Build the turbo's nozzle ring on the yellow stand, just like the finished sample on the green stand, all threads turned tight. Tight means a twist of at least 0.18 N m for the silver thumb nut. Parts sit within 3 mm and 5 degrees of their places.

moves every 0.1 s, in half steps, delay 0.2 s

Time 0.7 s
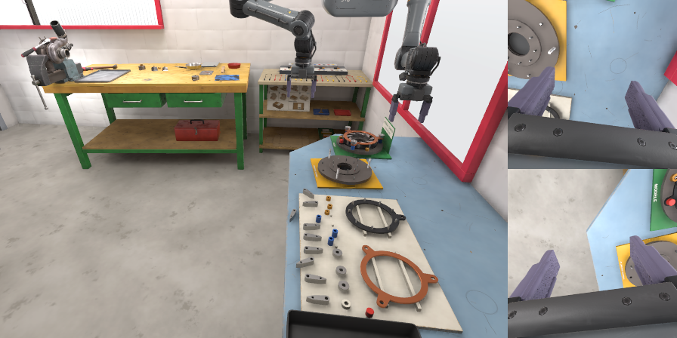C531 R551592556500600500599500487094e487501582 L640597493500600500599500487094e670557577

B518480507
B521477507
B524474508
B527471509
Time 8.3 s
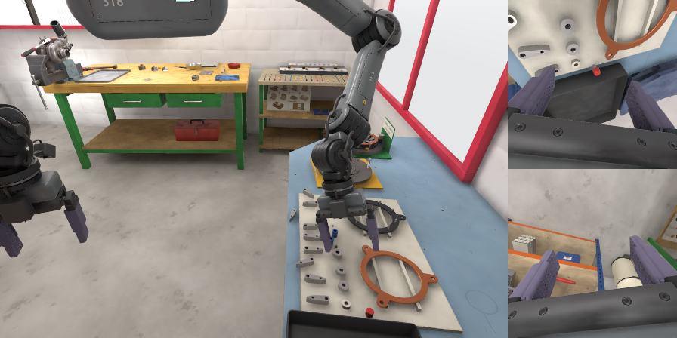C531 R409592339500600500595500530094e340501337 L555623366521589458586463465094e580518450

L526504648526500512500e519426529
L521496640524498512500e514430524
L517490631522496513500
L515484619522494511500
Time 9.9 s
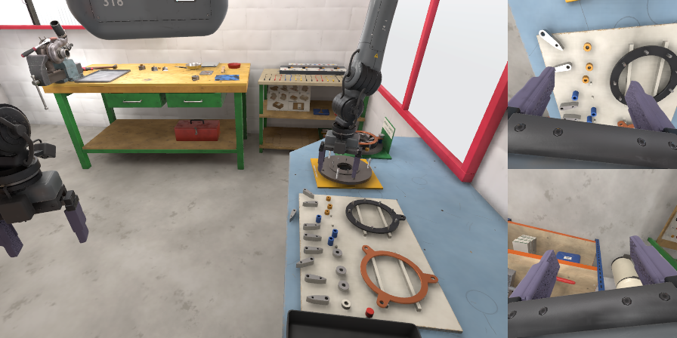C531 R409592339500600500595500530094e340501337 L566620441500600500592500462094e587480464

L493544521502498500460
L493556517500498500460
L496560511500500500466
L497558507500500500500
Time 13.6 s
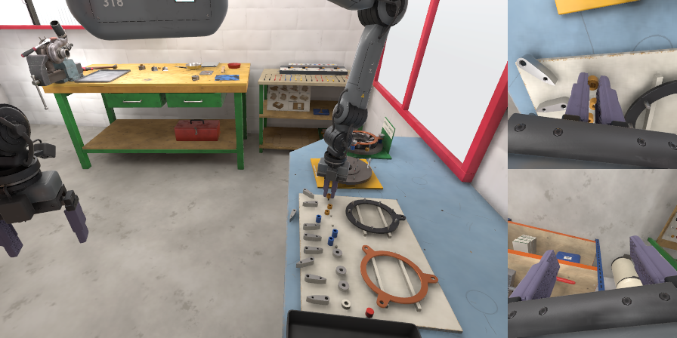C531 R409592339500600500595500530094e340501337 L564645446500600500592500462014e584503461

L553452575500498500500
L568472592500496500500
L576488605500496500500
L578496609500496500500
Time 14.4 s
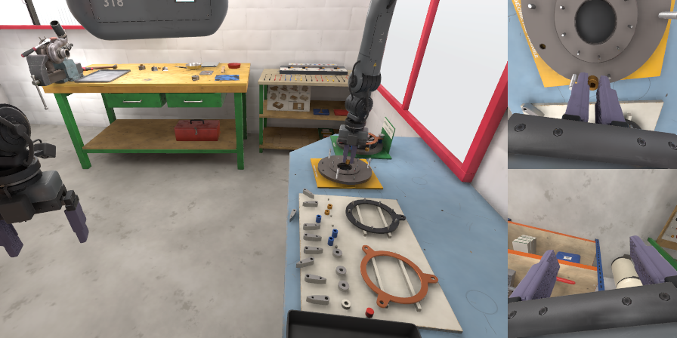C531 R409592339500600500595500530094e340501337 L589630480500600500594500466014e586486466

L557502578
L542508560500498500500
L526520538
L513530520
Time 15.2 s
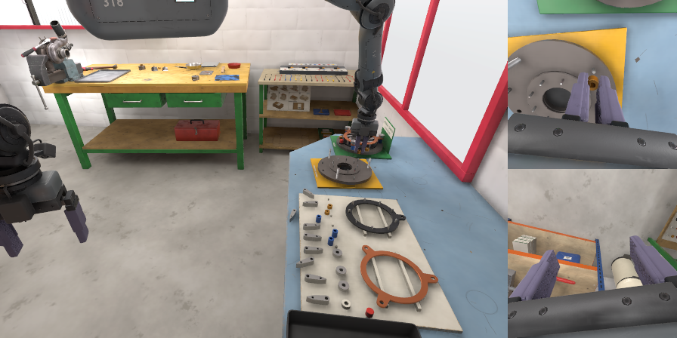C531 R409592339500600500595500530094e340501337 L608636506499600499595500469014e580504471

hold
hold
hold
L502502500
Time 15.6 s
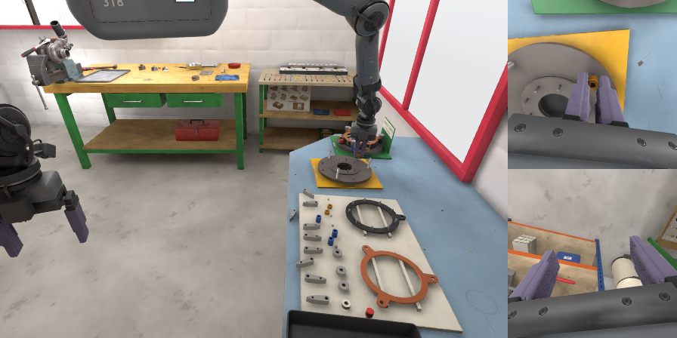C531 R409592339500600500595500530094e340501337 L608639506500600500595500469014e578508472

L504506499500498500500
L502512500
L502516500
L500518500
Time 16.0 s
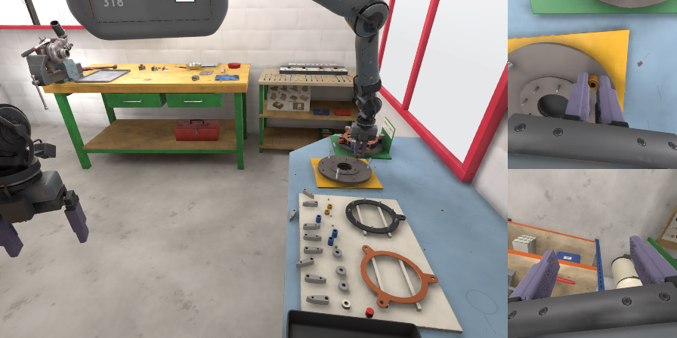C531 R409592339500600500595500530094e340501337 L608640506500600500595500469014e578509472

L500516500
L500512500
L502506500
hold
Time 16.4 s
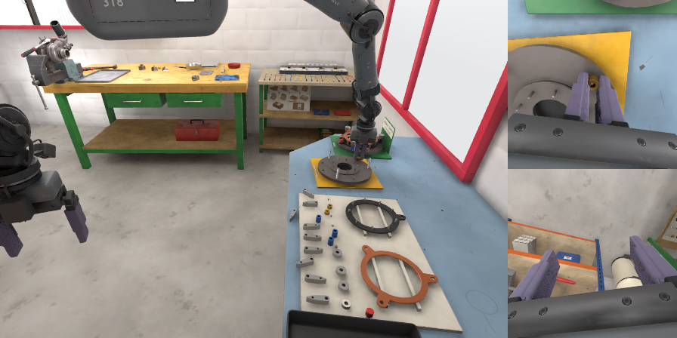C531 R409592339500600500595500530094e340501337 L609644506500600500595500470014e575513473

hold
L500500500500500500510
L500500500500500500508
hold
hold
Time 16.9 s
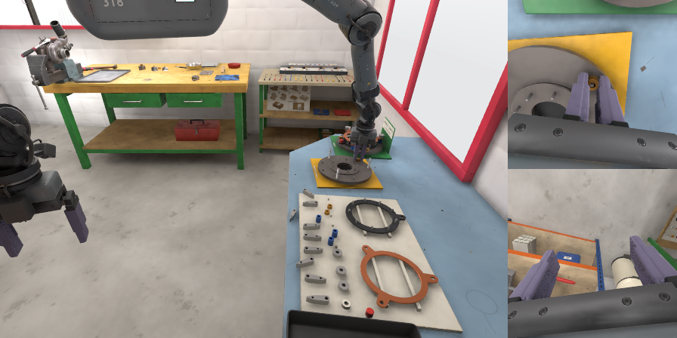C531 R409592339500600500595500530094e340501337 L609644506500600500595500470014e575514473

hold
hold
hold
hold
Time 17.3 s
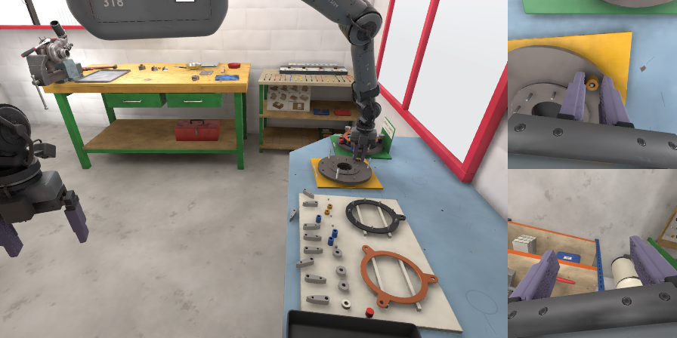C531 R409592339500600500595500530094e340501337 L609644506500600500595500470022e575514473

L500494500
L500484500
L502462498
L499446496
L491448483
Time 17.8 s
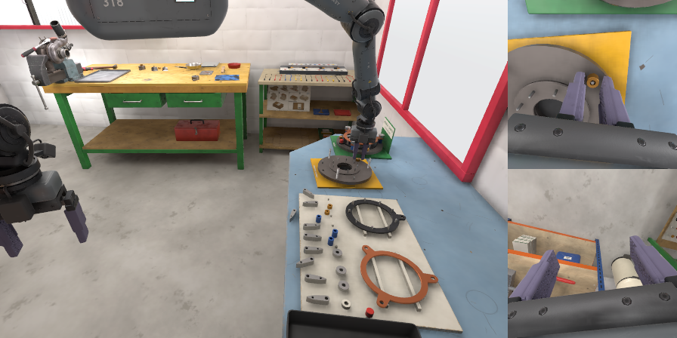C531 R409592339500600500595500530094e340501337 L608642506500600500595500470022e576512473

L476460465500502500506
L457478436
L443492412500502500500
L434498395500504502500
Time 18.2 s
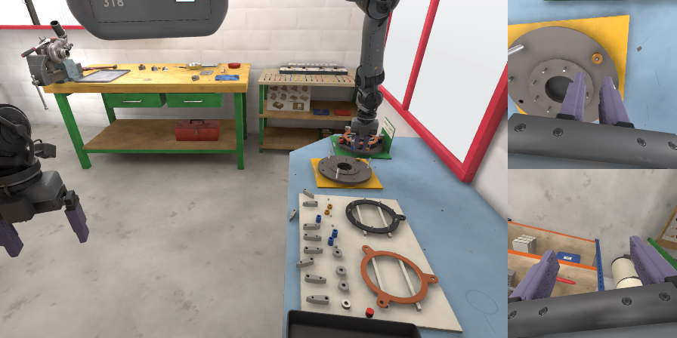C531 R409592339500600500595500530094e340501337 L605631500500600500595500469022e583497469

L429500388500504502500
L427500386500504500500
L425502387
L427502388500502502500
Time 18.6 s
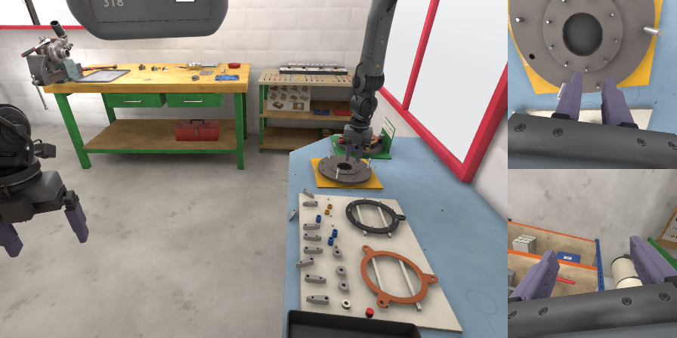C531 R409592339500600500595500530094e340501337 L590631477500600500594500467028e586487466

L427502388500504502500
L430508392
L435518399500502500500
L448532417500502500500e496556476
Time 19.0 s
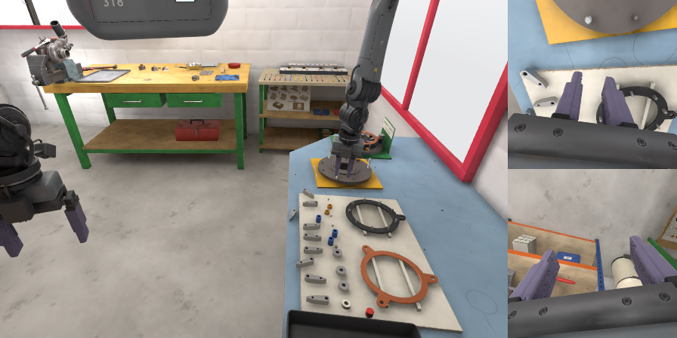C531 R409592339500600500595500530094e340501337 L574631452500600500593500464028e586487464

L461542437
L477542461500502500500
L487536484
L495524497
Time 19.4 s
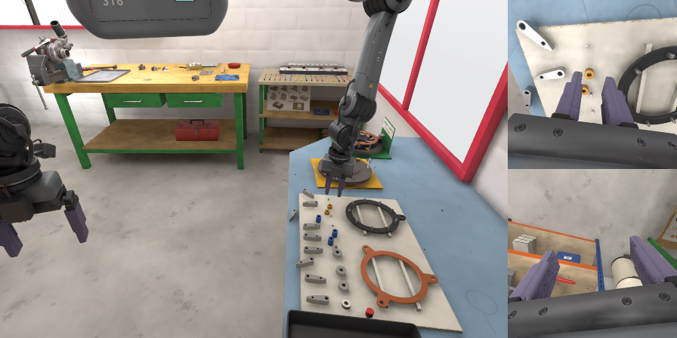C531 R409592339500600500595500530094e340501337 L563639435500600500593500463028e586498460

L500514500
hold
hold
hold
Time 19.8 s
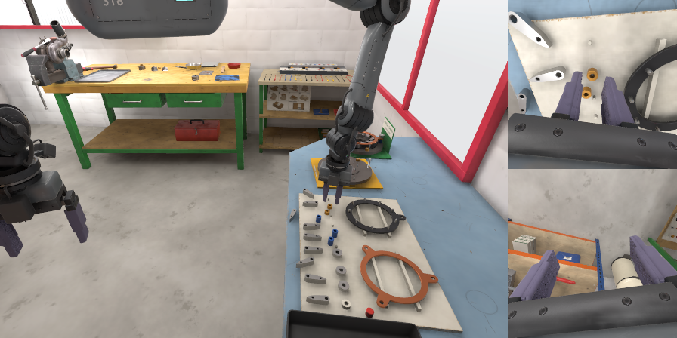C531 R409592339500600500595500530094e340501337 L563643434500600500593500462028e584504458

L500502500
L500508500
L498514502
L498520502500502500500
L500522500
L500518500
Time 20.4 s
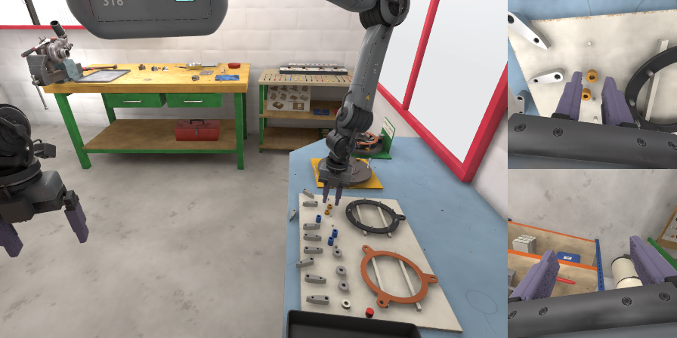C531 R409592339500600500595500530094e340501337 L563645435500600500593500462028e584506457

L500512500
hold
L500502500
L500500500500500500472
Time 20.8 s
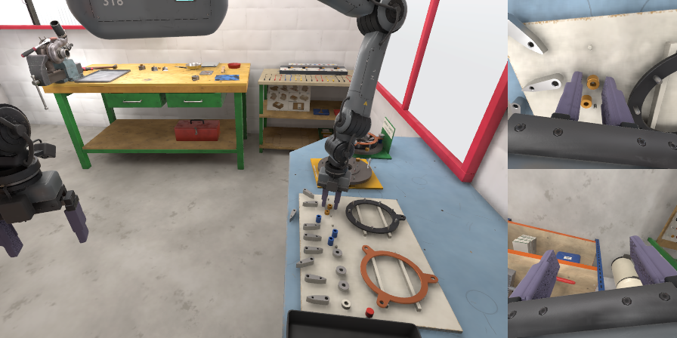C531 R409592339500600500595500530094e340501337 L562649435500600500592500462028e583509457

hold
L500500500
hold
hold
hold
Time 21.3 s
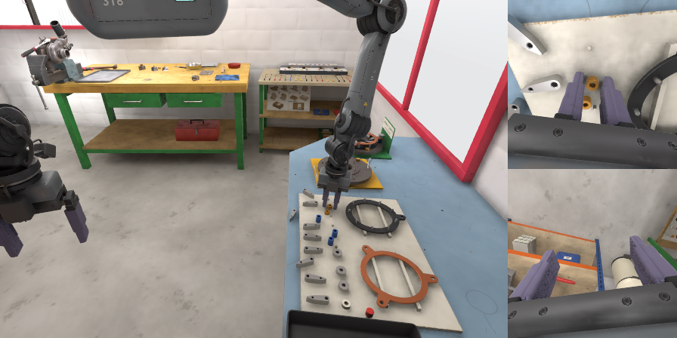C531 R409592339500600500595500530094e340501337 L562649435500600500592500462017e583509457

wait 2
L500494500
L500486500
L500466502
L501448508
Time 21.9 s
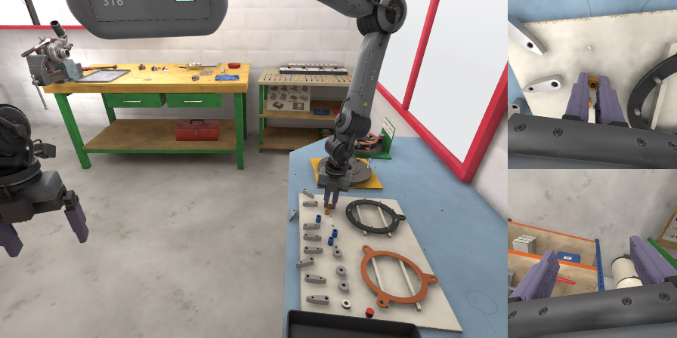C531 R409592339500600500595500530094e340501337 L562649435500600500592500462014e583509457

L504436526500498500500
L506434550
L509448582498498500500
L511466606498496500500
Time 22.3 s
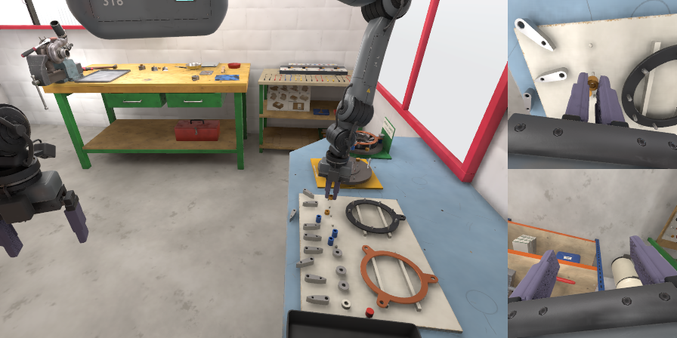C531 R409592339500600500595500530094e340501337 L563638437500600500593500462014e585499460

L513484619500496500500
L514496623500496500500
L514500625500496500500
L515500627500496500500
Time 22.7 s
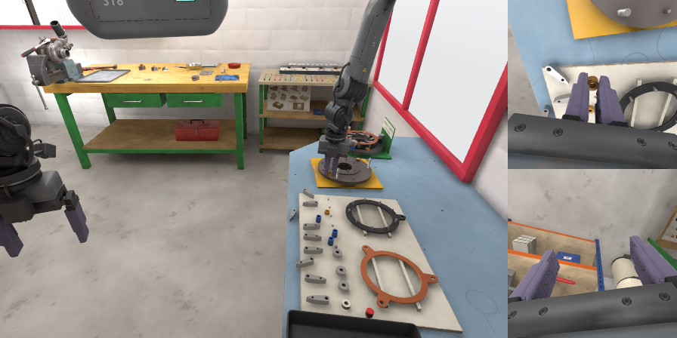C531 R409592339500600500595500530094e340501337 L565630459500600500593500464014e586487465

L513500619500496500500
L511500606500496500500
L510504584
L508510562500498500500
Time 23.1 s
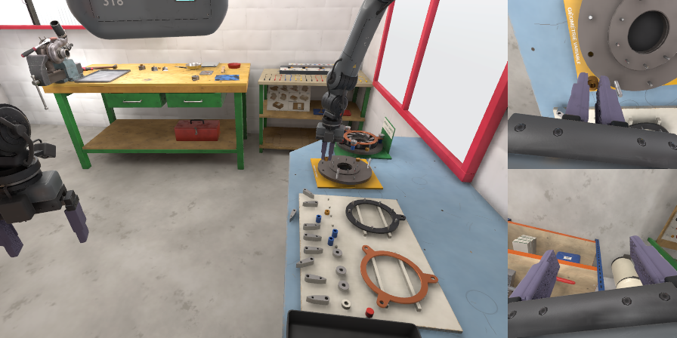C531 R409592339500600500595500530094e340501337 L568630486500600500595500467014e585489468

L504522536
L501532518
L499532506
L500528500e495530493
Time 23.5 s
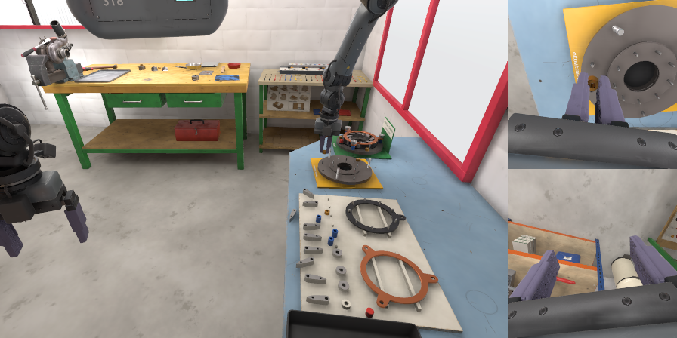C531 R409592339500600500595500530094e340501337 L570632501500600500595500469014e583495470

L502520500e497520494
L502512498
L501504504
hold
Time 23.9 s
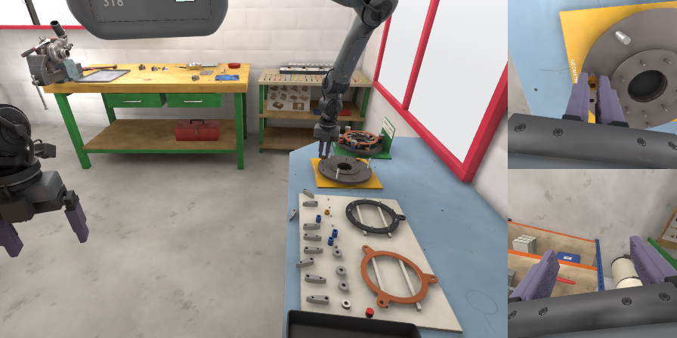C531 R409592339500600500595500530094e340501337 L570639501500600499595500469014e581501470

hold
hold
L500502500
L500506500500498500500
L498512500
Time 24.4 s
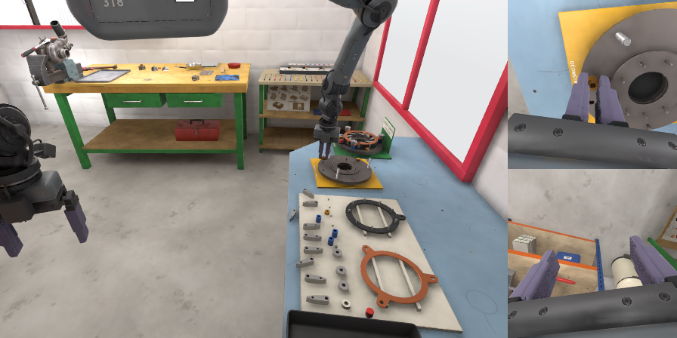C531 R409592339500600500595500530094e340501337 L570639501500600500595500469014e581502470

L498516502
L500518502
L500516500
L500510498
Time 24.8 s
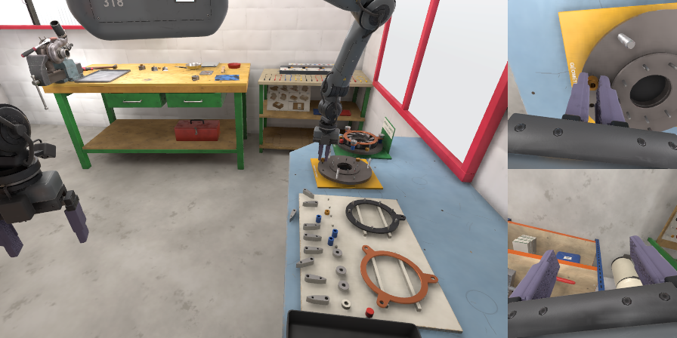C531 R409592339500600500595500530094e340501337 L570642501500600500595500470014e580504470

L500506500
hold
hold
L500500500500500500510
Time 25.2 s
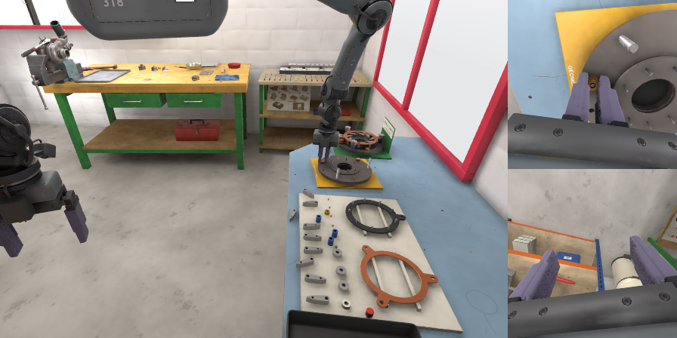C531 R409592339500600500595500530094e340501337 L570644501500600500595500470014e579506471

L500500500500500500508
hold
hold
hold
hold
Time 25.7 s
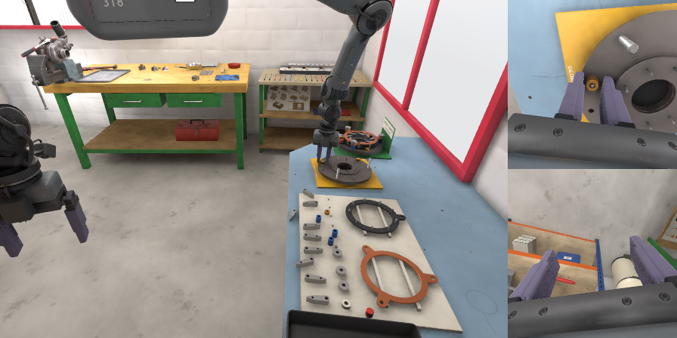C531 R409592339500600500595500530094e340501337 L570644501500600500595500470022e579506471

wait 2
L500494500
L500486500
L500468500
L500452498
L500448486500496500500
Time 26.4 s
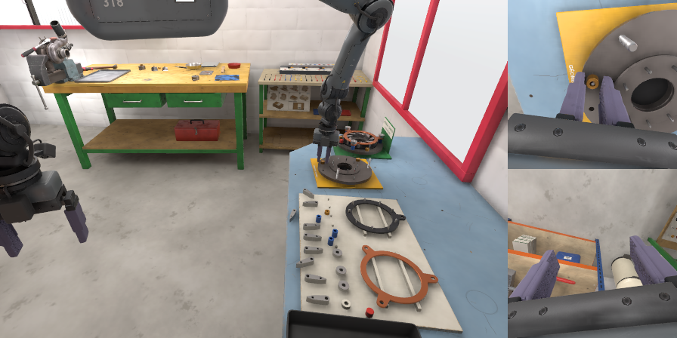C531 R409592339500600500595500530094e340501337 L570643501500600500595500470022e580505470

L495456470500492500506
L490474441500484500500
L486490413500476500500
L484498389500470500500
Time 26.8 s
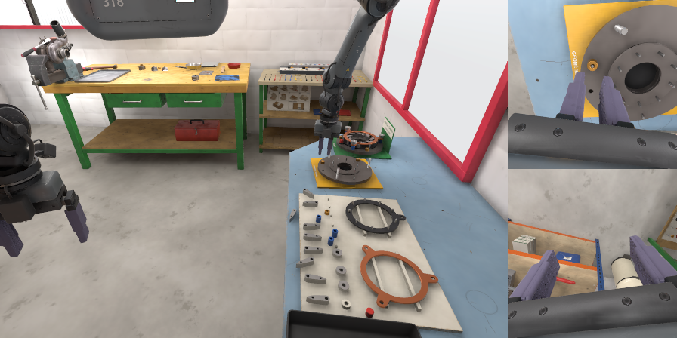C531 R409592339500600500595500530094e340501337 L570632498500600500596500473022e583494469

L482500379500468500500
L480500376500466500500
L480500376500466502500
L480500376500466502500
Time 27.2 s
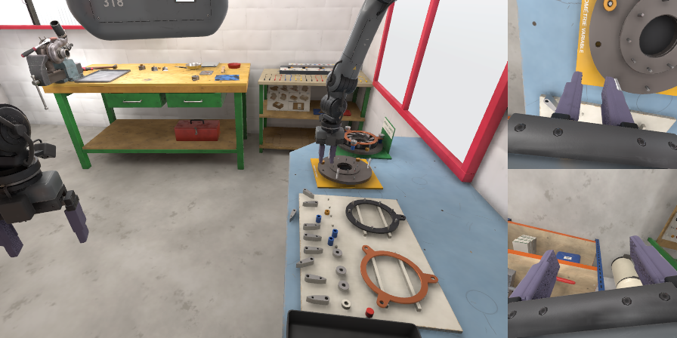C531 R409592339500600500595500530094e340501337 L566631475500600500600500494028e586488466

L482502375500466500500
L483512383500470500500
L483524397500472500500
L487534419500476500500
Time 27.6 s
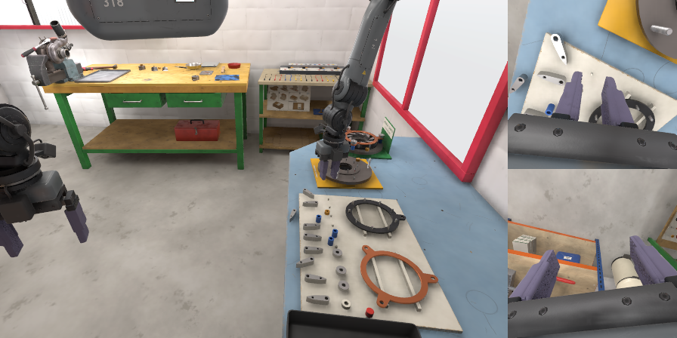C531 R409592339500600500595500530094e340501337 L562631448500600500598500520028e586490463

L490540441500484500500e493552471
L494538464500492500500
L497532482500496500500
L500522498500498500500
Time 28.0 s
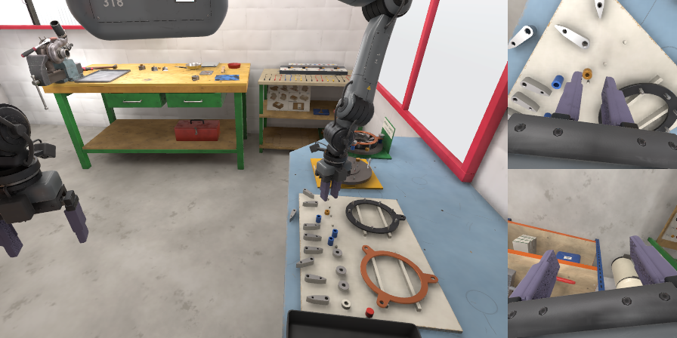C531 R409592339500600500595500530094e340501337 L559639428500600500593500538028e585504456

L500512502
L500506502
L500502500
hold
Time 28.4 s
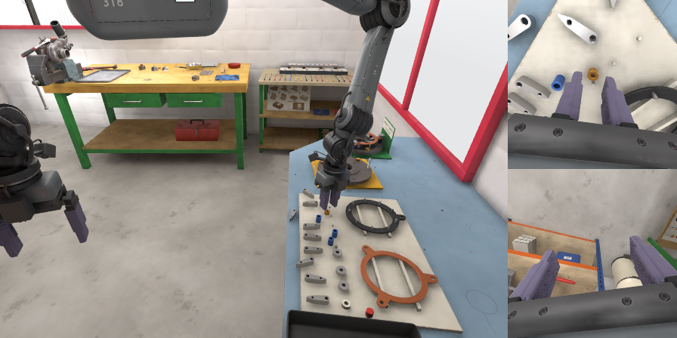C531 R409592339500600500595500530094e340501337 L558643427500600500592500539028e584507456

hold
L500502500
L500506500
L500514500
L500520500500502500500
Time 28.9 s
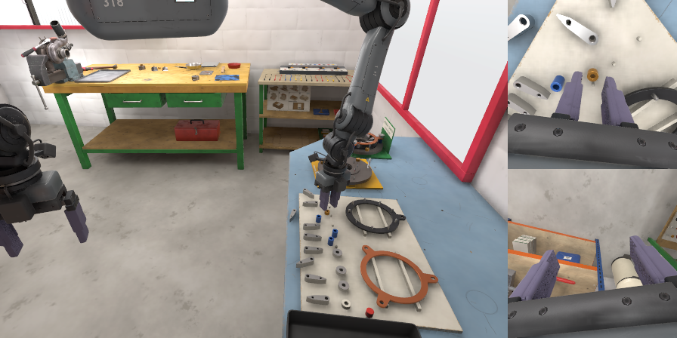C531 R409592339500600500595500530094e340501337 L558644427500600500592500539028e584507455

L500522500
L500518502
L500512502
hold
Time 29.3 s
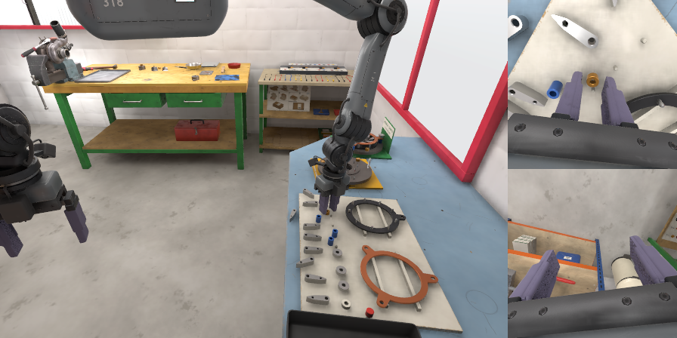C531 R409592339500600500595500530094e340501337 L558648427500600500592500538028e583510455

L500502500
L500502500500500500472
hold
hold
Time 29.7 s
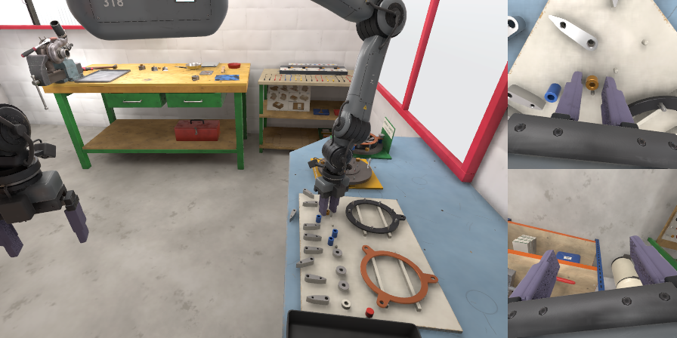C531 R409592339500600500595500530094e340501337 L559649427500600500592500538028e582512454

hold
hold
hold
hold
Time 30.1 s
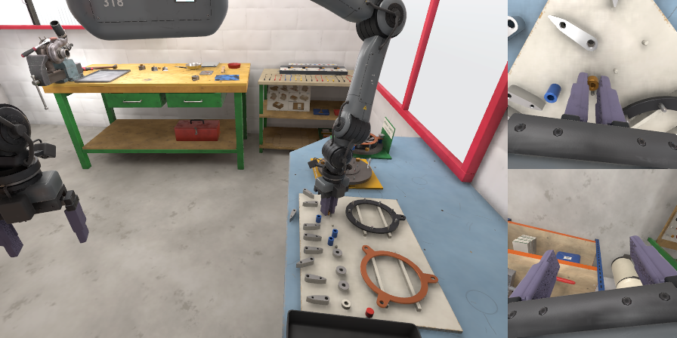C531 R409592339500600500595500530094e340501337 L559649427500600500592500538015e582512454

hold
L500492498
L500484500
L502466502
L507446507
L520434523500498500500
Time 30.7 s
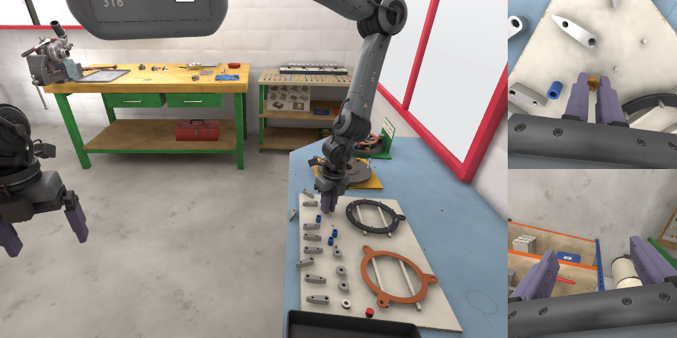C531 R409592339500600500595500530094e340501337 L558647427500600500592500538015e582511455

L533434541
L551450567500496500500
L569470586500496500500
L579486597500496500500
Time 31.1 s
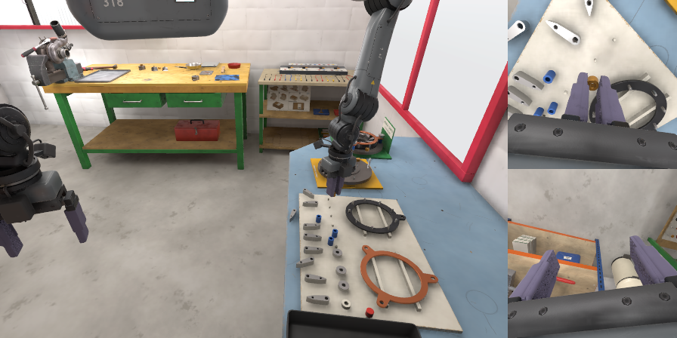C531 R409592339500600500595500530094e340501337 L564633434500600500592500539015e586497459

L579496601500494500500
L576500595500494500500
L571500588500496500500
L556502572500496500500
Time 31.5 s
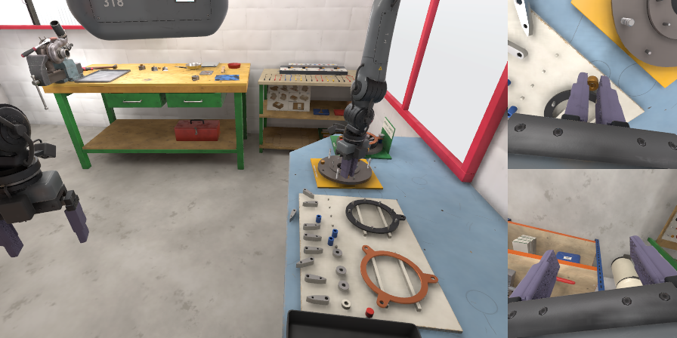C531 R409592339500600500595500530094e340501337 L581630455500600500590500543015e587486464

L541508552
L523522531
L510532515
L503532506
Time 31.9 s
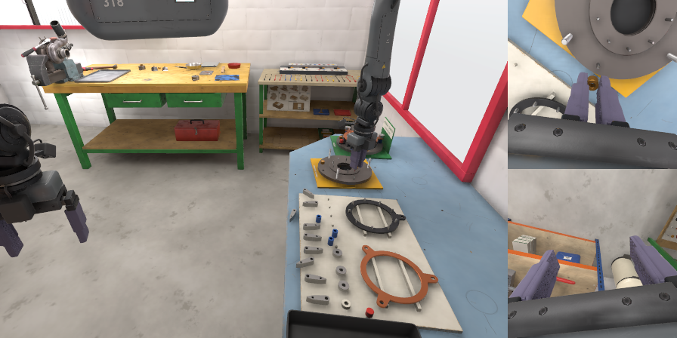C531 R409592339500600500595500530094e340501337 L593632469500600500589500545015e586486465

L502528502
L502520500
L500512500
L498506500
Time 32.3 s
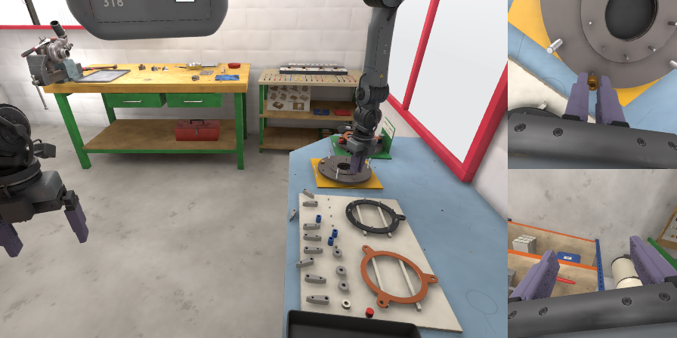C531 R409592339500600500595500530094e340501337 L594638471500600500589500545015e585493465

L500502500
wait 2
L500502500
L500506500500498500500
L500512500
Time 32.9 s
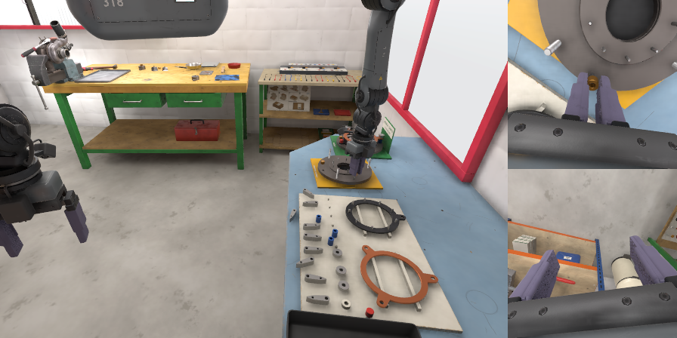C531 R409592339500600500595500530094e340501337 L593639471500600500589500545015e585494465

L500516500
L500518498
L500516500
L500510500
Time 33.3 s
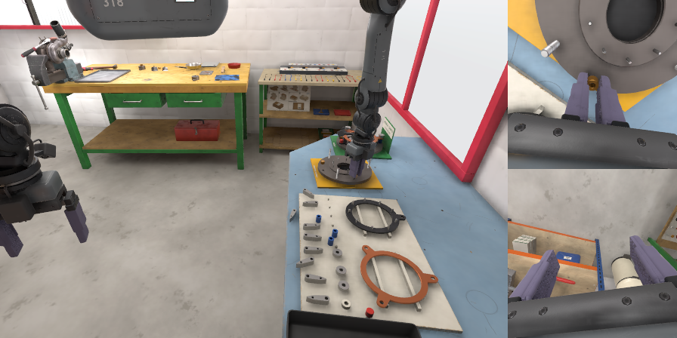C531 R409592339500600500595500530094e340501337 L593642471500600500589500546015e585497464

L500506500
hold
hold
L500502500500500500510
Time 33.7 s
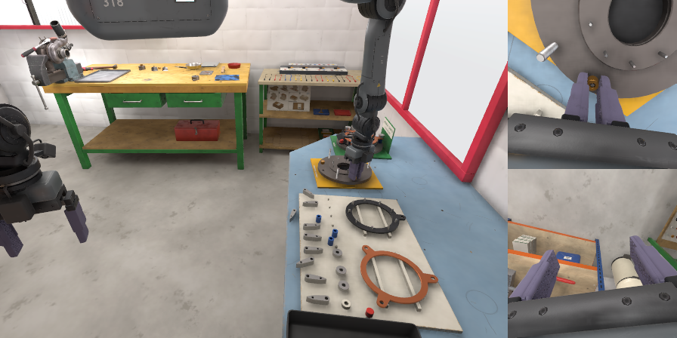C531 R409592339500600500595500530094e340501337 L593644471500600500589500546015e584499464

L500502500500500500507
hold
hold
hold
hold
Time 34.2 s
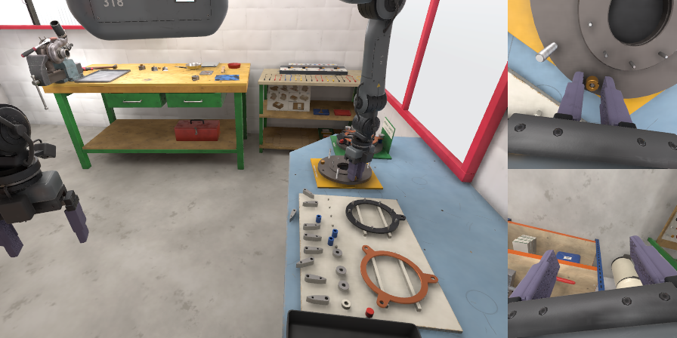C531 R409592339500600500595500530094e340501337 L593645471500600500589500546025e584500464

hold
hold
L500492500
L502484500
L502468500
